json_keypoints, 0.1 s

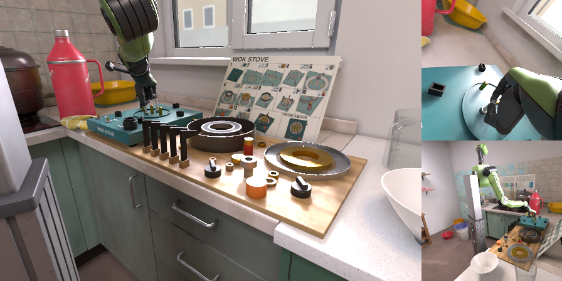R 495 -379 896, 5 -3 -100, 87 -50 6, 0, tips 18 36 106, 19 54 108, 7 45 62, -10 43 56. Base. Camera -436 -203 1097, 85 -40 -35, -43 -90 -2
{"arm": {"points": [488.8, -375.5, 1015.7, 486.2, -373.6, 895.3, 503.5, -383.5, 896.4], "thumb": [18.4, 36.5, 105.9], "index": [18.8, 54.3, 107.9], "middle": [6.6, 45.4, 62.3], "ring": [-10.1, 43.3, 56.1]}, "base": [0.0, 0.0, 0.000]}

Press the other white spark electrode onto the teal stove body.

{"arm": {"points": [487.1, -375.3, 1007.6, 483.9, -373.1, 887.2, 501.2, -383.1, 888.3], "thumb": [21.4, 54.9, 94.4], "index": [22.8, 36.2, 95.0], "middle": [6.6, 45.4, 62.2], "ring": [-10.1, 43.4, 56.2]}, "base": [0.2, 0.0, 0.000]}
